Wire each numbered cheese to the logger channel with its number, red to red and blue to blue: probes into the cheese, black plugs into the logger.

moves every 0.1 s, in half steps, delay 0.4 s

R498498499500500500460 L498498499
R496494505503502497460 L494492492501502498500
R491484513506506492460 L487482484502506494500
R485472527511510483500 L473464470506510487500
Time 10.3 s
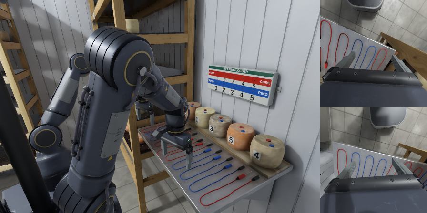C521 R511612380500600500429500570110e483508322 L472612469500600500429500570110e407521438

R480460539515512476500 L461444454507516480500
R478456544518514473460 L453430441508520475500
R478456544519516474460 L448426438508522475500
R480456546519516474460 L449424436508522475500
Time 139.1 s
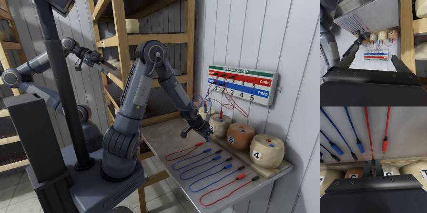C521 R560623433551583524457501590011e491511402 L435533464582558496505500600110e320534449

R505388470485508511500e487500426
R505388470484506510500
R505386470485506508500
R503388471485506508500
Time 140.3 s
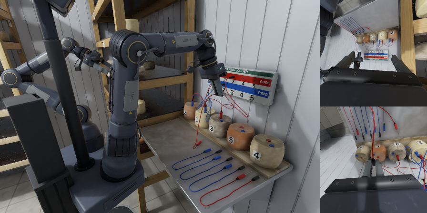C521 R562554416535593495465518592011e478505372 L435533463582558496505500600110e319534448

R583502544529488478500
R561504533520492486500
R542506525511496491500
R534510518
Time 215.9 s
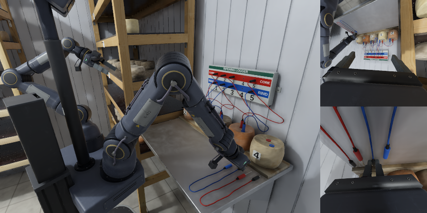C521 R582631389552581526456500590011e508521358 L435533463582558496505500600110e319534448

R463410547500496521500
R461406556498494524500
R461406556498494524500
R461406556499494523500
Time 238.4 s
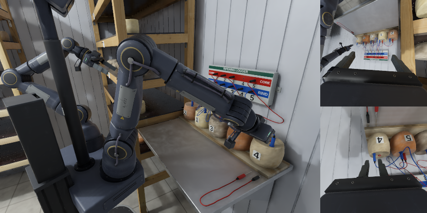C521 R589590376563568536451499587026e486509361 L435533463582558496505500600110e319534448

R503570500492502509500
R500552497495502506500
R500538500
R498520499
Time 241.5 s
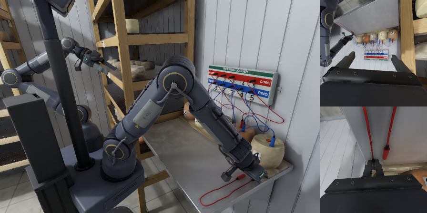C521 R589633375552581526456500590011e510523357 L435533463582558496505500600110e319534448

R462408554502494520500
R460412560503492521500
R458412562503492521500
R458412562500492521500
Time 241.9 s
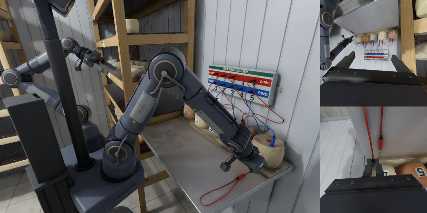C521 R586620377549583527455498589011e503516363 L435533463582558496505500600110e319534448

R458410562500492521500
R460412563503492521500
R458410564503492521500
R458410564502492523500
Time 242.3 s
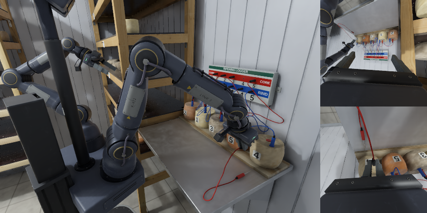C521 R578602389536588530451490587011e491509365 L435533463582558496505500600110e319534448

R458410564502492523500
R458410564503492521500
R457408563503492521500
R458410562503492521500
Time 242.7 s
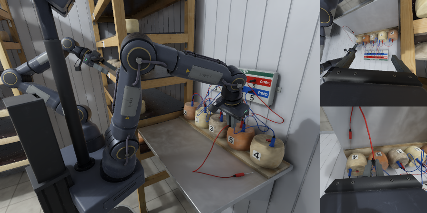C521 R570583402521592532448482584011e485508363 L435533463582558496505500600110e319534448

R461410564503492521500
R477414567501496511500
R500422571500502497500
R542446567498510472500
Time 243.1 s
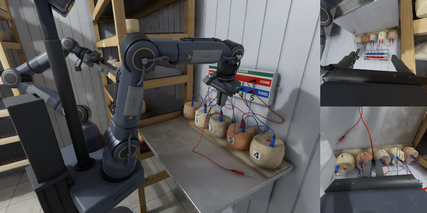C521 R561564415505594534447473581011e486508365 L435533463582558496505500600110e319534448

R577474557495518451500
R596490547495522441500
R598496539495522438500
R582502530497518451500
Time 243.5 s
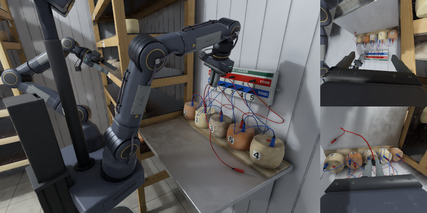C521 R557547429497594535448469579011e492509371 L435533463582558496505500600110e319534448

R562506523497512466500
R545510515498506480500
R535510511
R531512510
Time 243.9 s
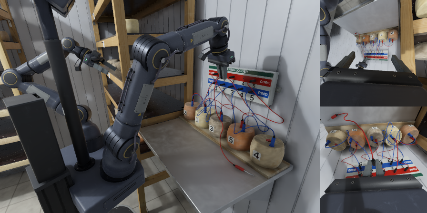C521 R574543439535589529452491587011e493509376 L435533463582558496505500600110e319534448

R528512510
R522512511500500497500
R519510508
R512506505
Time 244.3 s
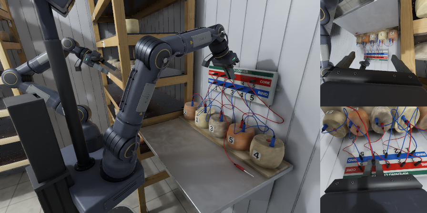C521 R585545444551582525456500590011e495510380 L435533463582558496505500600110e319534448

hold
hold
hold
hold
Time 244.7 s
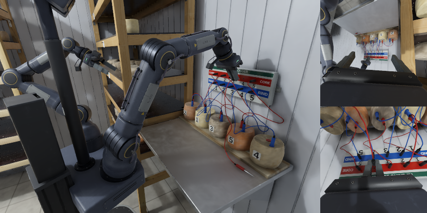C521 R590548446552582525456500590011e498512384 L435533463582558496505500600110e319534448

R498498499
hold
R498498496
hold
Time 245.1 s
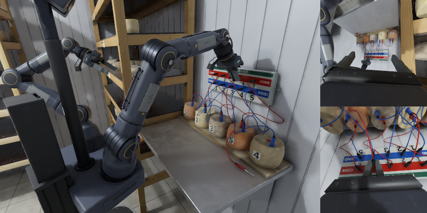C521 R591548446552582525456500590011e499512385 L435533463582558496505500600110e319534448

hold
hold
hold
R506498502
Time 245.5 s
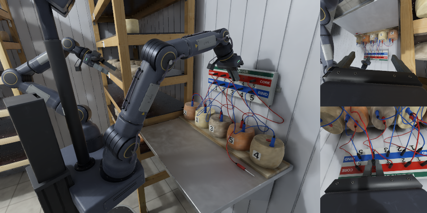C521 R591548446552582525456500590011e499512384 L435533463582558496505500600110e319534448

R515498507
R519498511
R521498510
R519498508
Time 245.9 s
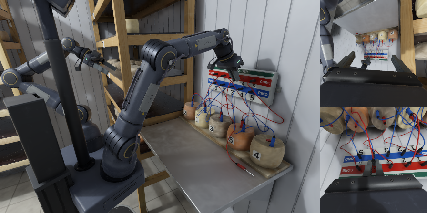C521 R591548446552582525456500590011e499512384 L435533463582558496505500600110e319534448

R518498507
R516498509
R518498510
R522496511503500497500
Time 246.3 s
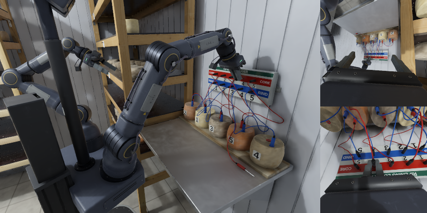C521 R595548448552582525456500590011e502514388 L435533464582558496505500600110e319534448

R527494512504500493500
R532494514505500491500
R532492514506500490500
R534492516
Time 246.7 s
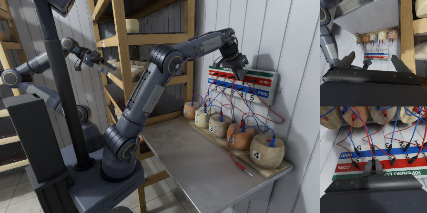C521 R598548449551582525456500590011e505516391 L435533463582557496505500600110e319534448

R528494513
R510498503501502496500
R491502495500500500500
R490502494500500500500
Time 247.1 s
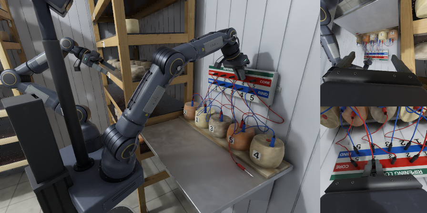C521 R600548450551582525456500590012e507518394 L434532463582557496505500600110e319534448

hold
hold
R490502497497500503510
R490502497497500503508
